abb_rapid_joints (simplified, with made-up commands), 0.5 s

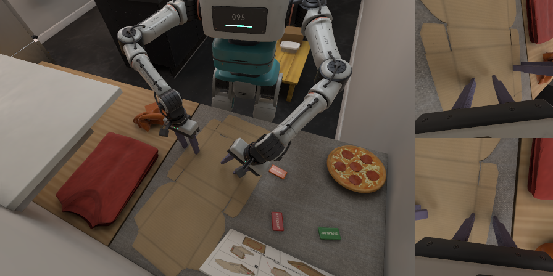R joints 91 25 -105 80 96 -70 69, 528 -103 16, 3 10 -99, -26 -96 -10, 52. L joints 81 21 -90 52 115 -75 9, 572 78 28, -12 -48 -87, -23 -84 50, 49. Torso joints 338. Base. Camera 949 204 770, -52 -27 -81, -32 94 -11
T_ROB_R: MoveAbsJ [91.3,24.8,-105.3,80.1,95.9,-70.3,69.1], v10, fine, tool0;
T_ROB_R: g_MoveTo 52.5;
T_ROB_L: MoveAbsJ [80.8,21.4,-90.5,51.6,115.4,-74.9,9.2], v10, fine, tool0;
T_ROB_L: g_MoveTo 49.0;
Set_torso [337.9];
Set_base [0.0,0.0,0.0];

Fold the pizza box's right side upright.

T_ROB_R: MoveAbsJ [90.2,20.3,-104.4,75.1,96.6,-71.0,68.6], v40, fine, tool0;
T_ROB_R: g_MoveTo 52.1;
T_ROB_L: MoveAbsJ [78.7,19.7,-90.6,48.9,115.3,-73.9,7.6], v30, fine, tool0;
T_ROB_L: g_MoveTo 52.3;
Set_torso [335.3];
Set_base [0.1,-0.3,-0.1];
